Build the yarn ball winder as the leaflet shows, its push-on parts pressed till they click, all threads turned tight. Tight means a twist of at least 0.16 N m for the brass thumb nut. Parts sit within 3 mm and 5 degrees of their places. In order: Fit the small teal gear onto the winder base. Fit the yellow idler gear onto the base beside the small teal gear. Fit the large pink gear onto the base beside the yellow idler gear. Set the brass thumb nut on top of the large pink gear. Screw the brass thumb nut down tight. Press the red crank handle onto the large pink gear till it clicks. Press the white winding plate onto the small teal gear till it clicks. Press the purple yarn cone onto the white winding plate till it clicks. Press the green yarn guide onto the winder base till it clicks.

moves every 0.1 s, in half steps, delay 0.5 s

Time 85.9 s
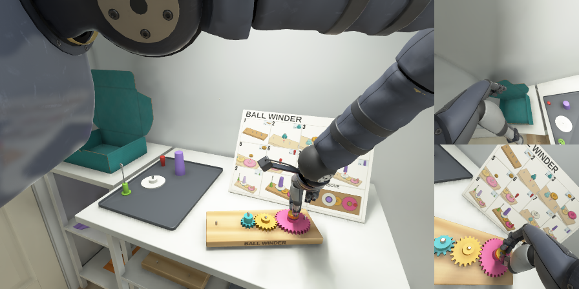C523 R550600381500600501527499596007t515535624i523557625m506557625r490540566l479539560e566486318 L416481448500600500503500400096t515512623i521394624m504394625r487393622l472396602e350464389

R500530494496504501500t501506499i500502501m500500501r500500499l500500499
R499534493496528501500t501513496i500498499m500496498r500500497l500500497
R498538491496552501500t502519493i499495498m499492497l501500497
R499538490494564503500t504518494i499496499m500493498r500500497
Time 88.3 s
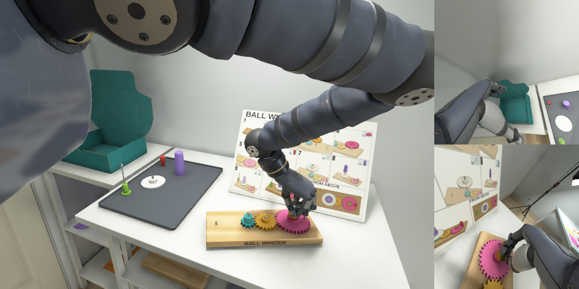C523 R550601381502600500597498477000t502541621i522548621m507554622r489543557l478541552e561507334 L415481447500600500502500400096t515512623i521394624m504394625r487393622l472396602e350464389

R500488500501488501500t502501500i500503501m499500500r500500501l500500501
R499490499500480500500i500501500r500500502l500500502
R500496497500456500500t500496501i500501500m500503500r500499503
R501500499500432500500m500502501r500499503
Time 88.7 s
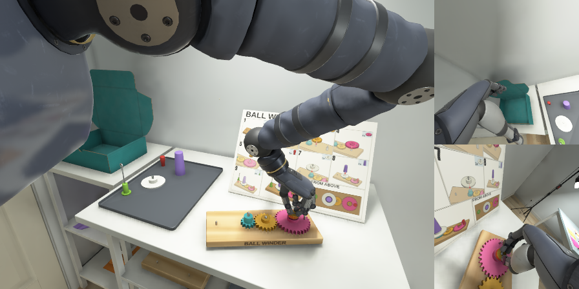C523 R549600381501600499598499482005t514536623i523556624m507557625r490541561l479540555e561506333 L416481448500600500503500400096t515512623i521394624m504394625r487393622l472396602e350464389

R503500500500422500500r500500502l501500501
R503500500501422501500
R501500499501422501500l500500501
R501500499500420500500l500499501
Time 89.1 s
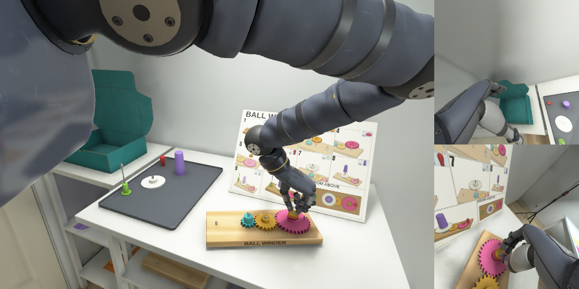C523 R549598381500600499600500495005t516538623i523558625m506557624r490541563l478540557e562504332 L416481448500600500503500400096t515512623i521394624m504394625r487393622l472396602e350464389

R503500500500420500500
R503500500501426501500
R501500499501454501500
hold
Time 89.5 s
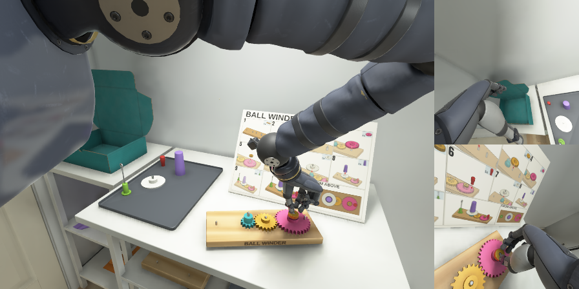C523 R550598381500600500582500557009t515535624i523558625m506559625r490540566l479540559e565493323 L416481448500600500502500400096t515512623i521394624m504394625r487393622l472396602e350464389

hold
hold
hold
R499510501
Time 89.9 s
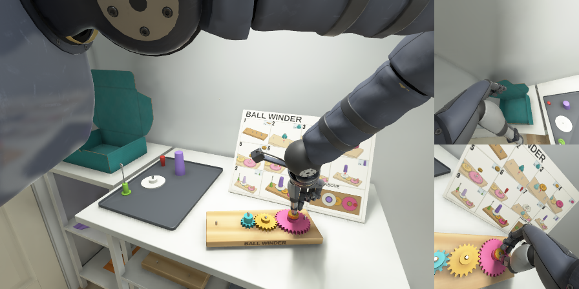C523 R550598381501600500543500590009t515535624i523558625m506559625r490540566l478539559e566486318 L416481448500600500503500400096t515512623i521394624m504394625r487393622l472396602e350464389

R499522501
R500526500
R499526496
R499532493m501503501
R500536492i501503502
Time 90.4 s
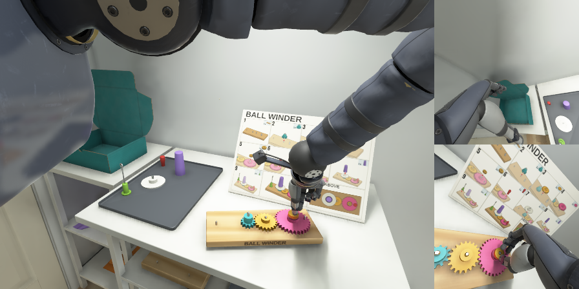C523 R550599381500600500543500590009t515535624i523558625m506559625r490540566l478539559e566487318 L416481448500600500503500400096t515512623i521394624m504394625r487393622l472396602e350464389

R500538492t501507498i500501501m500499500r500500499
Rt502514495i499497499m500495498r500500497l501501498
Rt503522492i499494498m499492497
Rt503522492r500500497l501501497
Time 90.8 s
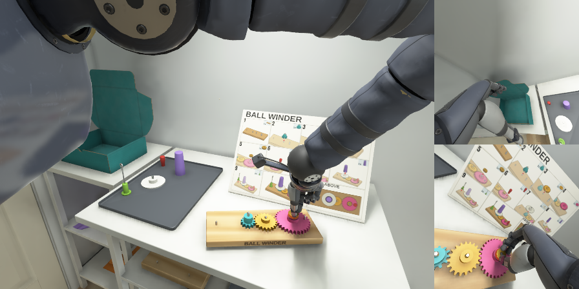C523 R550600381501600502543498590007t515534624i523556624m506556624r490540566l478539559e566489319 L415481447500600500503500400096t515512623i521394624m504394625r487393622l472396602e350464389

R502536493496504501500t503524491i499492498m500495498r500500497
R500538494494524503500t503522492i499493498m500499499l500500498
R500538494494546503500t502517494i499494499m500502501r500500497l500500498
R500538494494558503500t503512496i499497500m500505502l500500498
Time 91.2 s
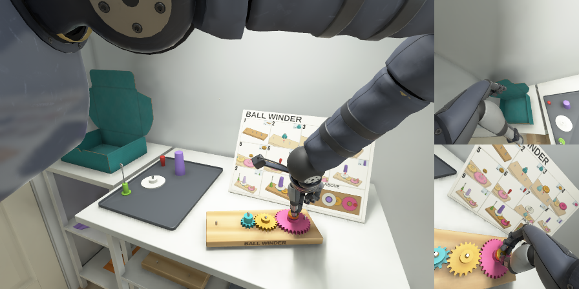C523 R550601381501600502543497590005t515535624i523557624m506554623r490540564l479539558e566489319 L415481447500600500503500400096t515512623i521394624m504394625r487393622l472396602e350464389

R502538496494560503500t504508498i500499501m500505503r500501497l500501498
R502538493494560503500t506505499i500502501m501505502r500501497l500501498
R502538493494560503500t508503500r500501498
R500538492494562503500t509502500i500505502m500503502r500501500e487548536
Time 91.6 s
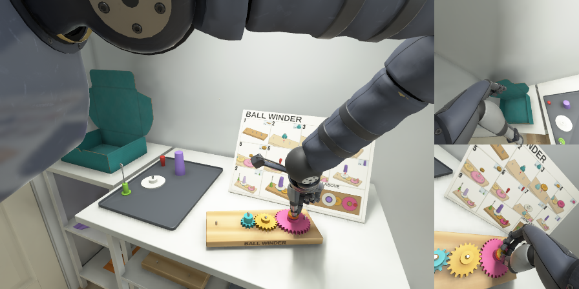C523 R550601381501600503550497586001t514536624i523557624m506548621r490540561l479540556e566490320 L415481447500600500503500400096t515512623i521394624m504394625r487393622l472396602e350464389

R500536492496562504500t510503500r500501502l501500501e486544538
R498536491496560504500t511507499i500504502m500499501r500501501e484542536
R496536490496562504500t513513497i500502501m499496500
R495536491498562504500t514517495i500500501m499494499r500501498l500500499
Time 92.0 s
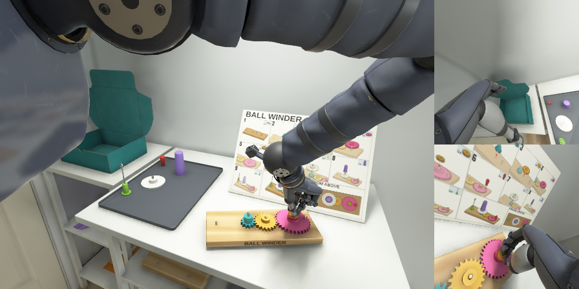C523 R549601382501600503582497557001t506537623i523553623m506553623r490541558l478541553e565496324 L414481447500600500503500400096t515512623i521394624m504394625r487393622l472396602e350464389

R493534493498558504500t514517494m499494499
R495534494498536504500t514515496m500496500l500501498
Rt515512497i501504502m500497501r499500499
Rt515509498i501506503m500498501
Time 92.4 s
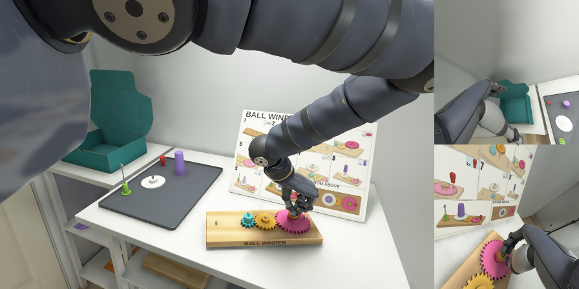C523 R550601382502600501599498516001t502538622i522551621m507556622r490542559l479541553e563502330 L415481448500600500503500400096t515512623i521394624m504394625r487393622l472396602e350464389

Rt514505500i501508504m500499502r500500499
R493532495t514501501i501509504m500501503
R492520497498498504500t514500502i501510504
R493506498498494504500m500502503r500500501l500499501
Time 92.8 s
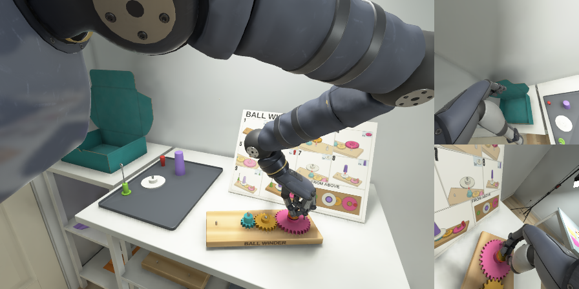C523 R550601381502600501597498478000t501541621i522548620m506554621r490543557l478541552e561507334 L415481447500600500502500400096t515512623i521394624m504394625r487393622l472396602e350464389

R493494498498492504500t514503501i501507504m499500503
R494486500500490503500t512505499i501504502m499499501
R500486500500488500500t508503499i501503501m499500500r500499502l501500501
R499488501500484500500t502492502i501506501m500507501r500498504l501498503
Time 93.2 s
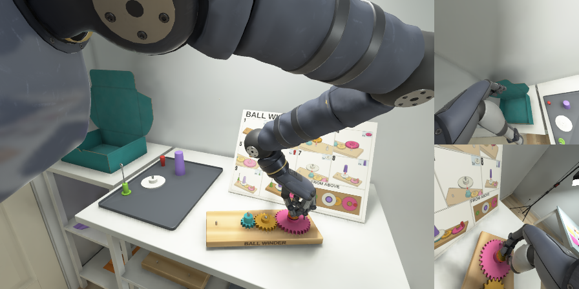C523 R550601381502600501597498477000t502541621i522548620m507554621r490543556l478542551e561507334 L415481447500600500502500400096t515512623i521394624m504394625r487393622l472396602e350464389

R494480505500484500500t500485503i501509502m501510502r500498507l500499504
R485470511500482500500t500488502i500506501m501507501r500499506
R469466529500476500500t500487501i500510500m500510500r500500504l500500502
R452468542500470500500i500508500m500508500r500500502l500500502
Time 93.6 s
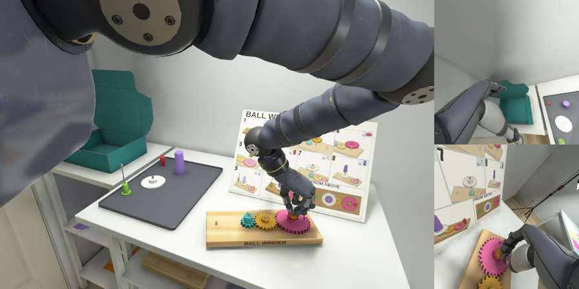C523 R549599381500600499599500485000t514543621i523555624m506555624r490543557l478541552e562504332 L416481448500600500503500400096t515512623i521394624m504394625r487393622l472396602e350464389

R439474551500466500500
R434478558500464500500t500497500r500500501l500500502
R431482561500464500500l501499502
R430484562501464501500l501500501e480520546
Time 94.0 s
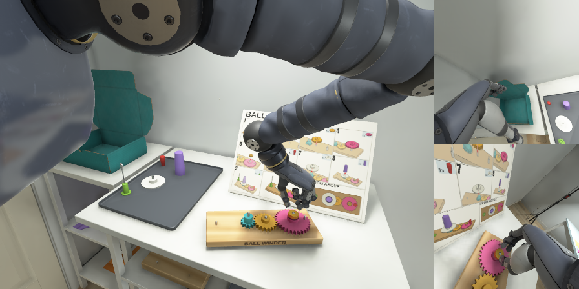C523 R547594383500600499600500499019t515530624i524564625m507564625r490540564l478540556e562502332 L416481448500600500503500400096t515512623i521394624m504394625r487393622l472396602e350464389

R425486564501466501500l501500501
R424486565500466500500
R424490568501466499500
R422490569503464500500
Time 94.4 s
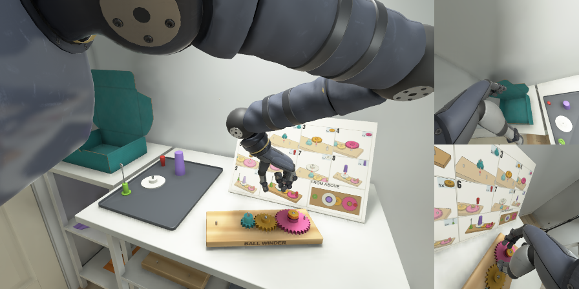C523 R533588395501600499597500525033t515523624i524571625m506571625r490540566l478540558e559507338 L416481448500600500503500400096t515512623i521394624m504394625r487393622l472396602e350464389

R421492568500464500500
R421494568500466500500
R421496568501466501500e455512555
R422496569501466501500e455504555
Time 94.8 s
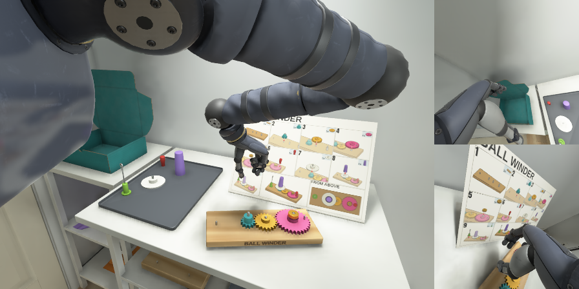C523 R517585409501600499587500549034t515522624i524571625m506571625r490540566l479539559e553512350 L416481448500600500503500400096t515512623i521394624m504394625r487393622l472396602e350464389

R422496569500466500500
R421498568500468500500
R421500568501468501500
R422502566501466501500
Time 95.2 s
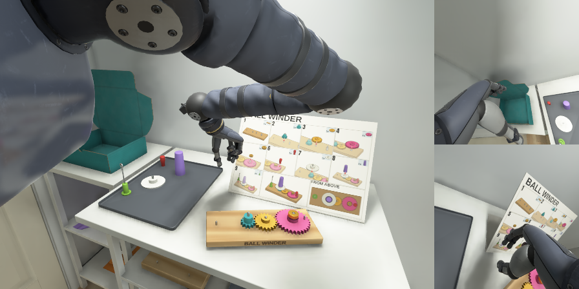C523 R499583424501600500570500571034t515522624i524571625m506571625r490540566l479539560e544517362 L416481448500600500503500400096t515512623i521394624m504394625r487393622l472396602e350464389

R424504568501466501500
R422508569501466501500e438500541
R421510568503466500500e432498541
R422512566503466500500e429496538
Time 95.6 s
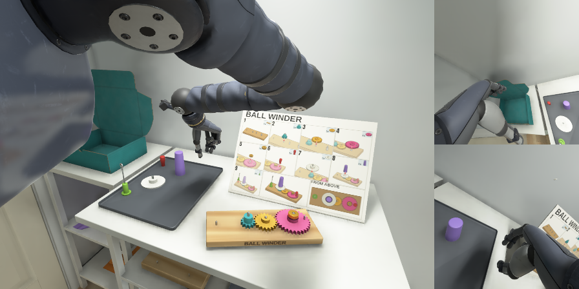C523 R484583438501600499553500585034t515522624i524571625m506571625r490540566l479539560e535518370 L416481448500600500503500400096t515512623i521394624m504394625r487393622l472396602e350464389

R425518566501466501500
R427524565500468500500
R436532557500472500500
R449538545501478501500
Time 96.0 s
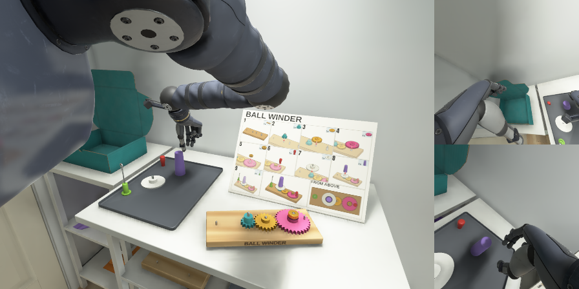C523 R466584453500600499529501596034t515522624i524571625m506571625r490540566l479539560e522519380 L416481448500600500503500400096t515512623i521394624m504394625r487393622l472396602e350464389

R469538529501488501500
R485530514
R497518503501500501500
hold
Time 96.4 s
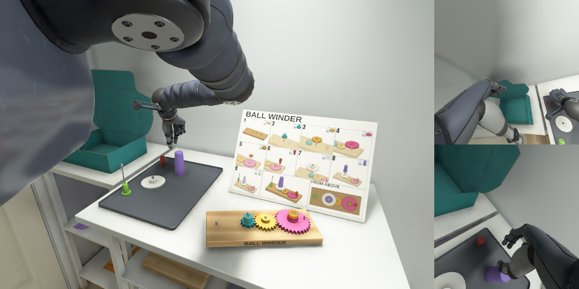C523 R449588468501600500503500600034t515522624i524571625m506571625r490540566l479539560e504519388 L416481448500600500503500400096t515512623i521394624m504394625r487393622l472396602e350464389

hold
hold
hold
hold
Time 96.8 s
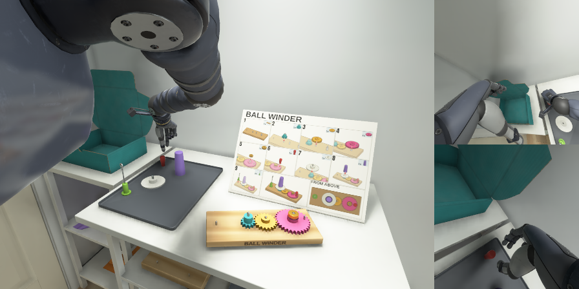C523 R441595475501600500492500600034t515522624i524571625m506571625r490540566l479539560e489521389 L415481448500600500503500400096t515512623i521394624m504394625r487393622l472396602e350464389

hold
hold
R493514498
R486530497
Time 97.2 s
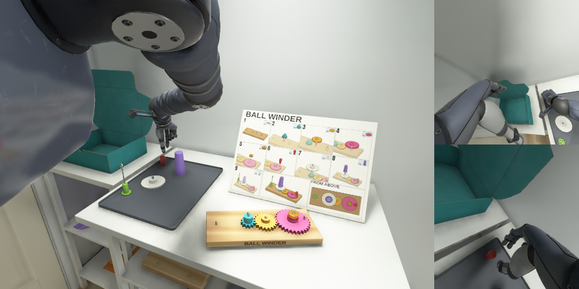C523 R441596475500600500492500600034t515522624i524571625m506571625r490540566l479539560e489521389 L416481448500600500502500400096t515512623i521394624m504394625r487393622l472396602e350464389

R485538495
R490536498t500504500i500496500m500496500
R496528498t500505500i500495500m500495500
R499518499i500495500m500495500
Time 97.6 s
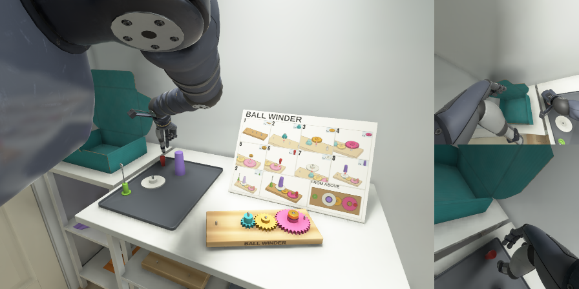C523 R441597475500600500492500600034t515522624i524571625m506571625r490540566l479539560e488522389 L416481448500600500503500400096t515512623i521394624m504394625r487393622l472396602e350464389

R500508500t500504500i500495500m500495500
Rt500504500i500495500m500495500
R500500500t500504500i500495500m500495500
Rt500504500i500495500m500495500
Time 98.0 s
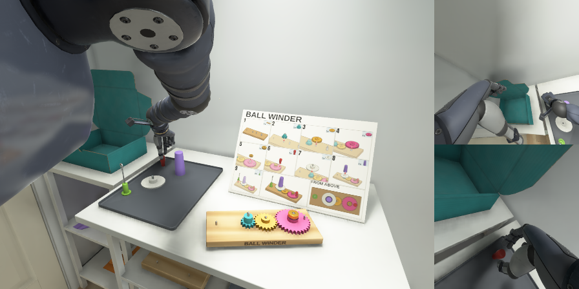C523 R438604474500600500492500600030t515524624i524569625m506569625r490540566l479539560e482524388 L416481448500600500503500400096t515512623i521394624m504394625r487393622l472396602e350464389

Rt500499500i500499500m500495500
Rt501507498i499496499m500497499r500500499l500500499
R501498499t501516495i499493497m499495497r500500497l500500497
R497482494t501517495
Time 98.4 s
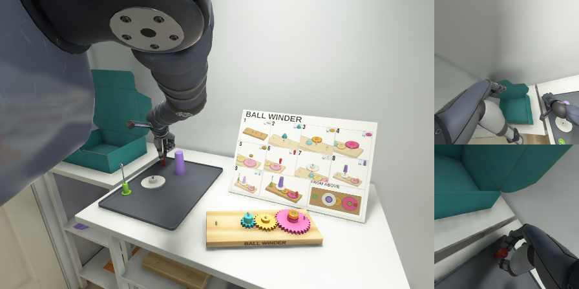C523 R438606474500600500492500600019t515529624i524563626m506563625r490540566l479539560e480525387 L416481448500600500503500400096t515512623i521394624m504394625r487393622l472396602e350464389

R493464487t501515496r500500497l501500497
R496444469500502500500t502515496i498492498m500493497r500500497e569478510
R499430449500506500500r500500497l500500498
R515430434500508500500t502517495i498490497m500492497r500500497l500500498
